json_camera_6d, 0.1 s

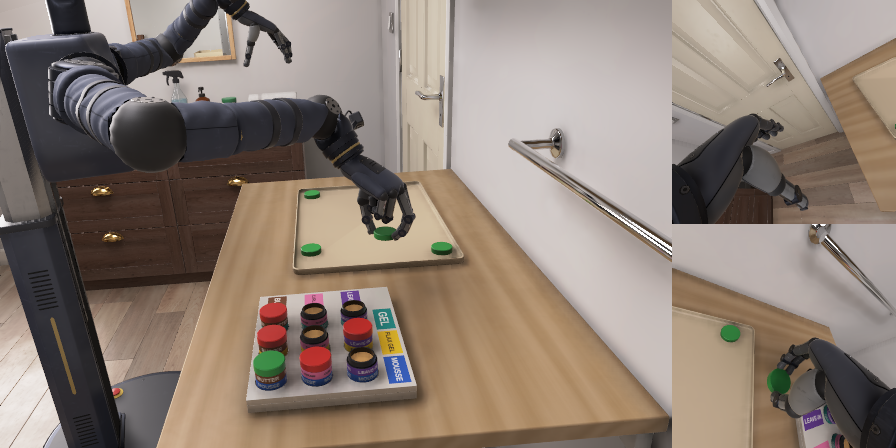R 85 8 949, 5 92 39, 89 13 -43, 33, tips 14 24 124, 24 71 125, 6 71 125, -10 43 56, -22 42 51. L -188 -449 1490, 6 92 38, -95 17 -28, 96, tips 15 12 123, 21 -106 124, 4 -106 125, -13 -107 122, -28 -104 102. Base. Camera 467, -6 -92 -38
{"right": {"position": [0.085, 0.008, 0.949], "rotation": [0.446, -0.369, 0.816, 0.893, 0.128, -0.431], "gripper": 0.033, "thumb": [0.014, 0.024, 0.124], "index": [0.024, 0.071, 0.125], "middle": [0.006, 0.071, 0.125], "ring": [-0.010, 0.043, 0.056], "little": [-0.022, 0.042, 0.051]}, "left": {"position": [-0.188, -0.449, 1.490], "rotation": [0.321, 0.346, -0.881, -0.945, 0.174, -0.276], "gripper": 0.096, "thumb": [0.015, 0.012, 0.123], "index": [0.021, -0.106, 0.124], "middle": [0.004, -0.106, 0.125], "ring": [-0.013, -0.107, 0.122], "little": [-0.028, -0.104, 0.102]}, "base": [0.000, 0.000, 0.000]}

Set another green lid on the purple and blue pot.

{"right": {"position": [0.076, 0.030, 0.900], "rotation": [0.485, -0.363, 0.796, 0.873, 0.144, -0.466], "gripper": 0.018, "thumb": [0.016, 0.044, 0.119], "index": [0.022, 0.061, 0.123], "middle": [0.006, 0.062, 0.122], "ring": [-0.011, 0.043, 0.056], "little": [-0.022, 0.042, 0.051]}, "left": {"position": [-0.188, -0.449, 1.491], "rotation": [0.321, 0.347, -0.881, -0.945, 0.174, -0.276], "gripper": 0.096, "thumb": [0.015, 0.012, 0.123], "index": [0.021, -0.106, 0.124], "middle": [0.004, -0.106, 0.125], "ring": [-0.013, -0.107, 0.122], "little": [-0.028, -0.104, 0.102]}, "base": [0.000, 0.000, 0.000]}
